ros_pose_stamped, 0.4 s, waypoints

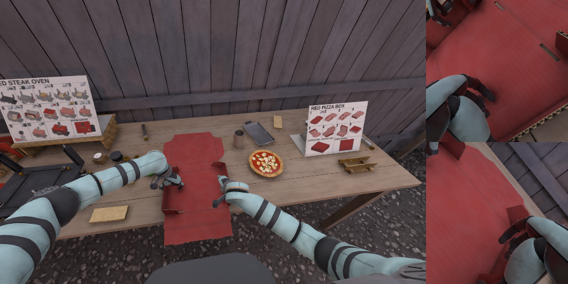R 437 -103 25, 10 1 -99, 99 11 11, 40, tips 13 4 97, 13 75 98, 5 37 62. L 469 130 22, -6 39 -92, -14 91 39, 41, tips 13 -3 98, 13 -76 98, 5 -37 63. Base. Head -8 44. Camera 83 -11 696, 70 -10 -71, -14 -99 0
right_pose: {position: {x: 0.4369, y: -0.1034, z: 0.0254}, orientation: {x: 0.665, y: 0.745, z: 0.040, w: 0.034}}
right_gripper: {position: 0.0399}
right_thumb: {thumb_x: 0.0131, thumb_y: 0.0035, thumb_z: 0.0967}
right_index: {index_x: 0.0126, index_y: 0.0754, index_z: 0.0982}
right_middle: {middle_x: 0.0053, middle_y: 0.0366, middle_z: 0.0621}
left_pose: {position: {x: 0.4689, y: 0.1296, z: 0.0222}, orientation: {x: 0.076, y: -0.977, z: -0.200, w: 0.015}}
left_gripper: {position: 0.0407}
left_thumb: {thumb_x: 0.0130, thumb_y: -0.0030, thumb_z: 0.0975}
left_index: {index_x: 0.0127, index_y: -0.0759, index_z: 0.0980}
left_middle: {middle_x: 0.0053, middle_y: -0.0366, middle_z: 0.0626}
base: {forward: 0.0000, left: 0.0000, turn_left: 0.000}
head: {pan: -0.138, tilt: 0.769}

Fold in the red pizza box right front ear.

right_pose: {position: {x: 0.4029, y: -0.0686, z: 0.0509}, orientation: {x: 0.586, y: 0.809, z: 0.043, w: 0.032}}
right_thumb: {thumb_x: 0.0120, thumb_y: 0.0036, thumb_z: 0.0977}
right_index: {index_x: 0.0125, index_y: 0.0755, index_z: 0.0981}
right_middle: {middle_x: 0.0053, middle_y: 0.0365, middle_z: 0.0625}
left_pose: {position: {x: 0.4686, y: 0.1305, z: 0.0200}, orientation: {x: 0.077, y: -0.976, z: -0.204, w: 0.015}}
left_gripper: {position: 0.0422}
left_thumb: {thumb_x: 0.0133, thumb_y: -0.0029, thumb_z: 0.0974}
left_index: {index_x: 0.0124, index_y: -0.0807, index_z: 0.0982}
left_middle: {middle_x: 0.0053, middle_y: -0.0358, middle_z: 0.0624}
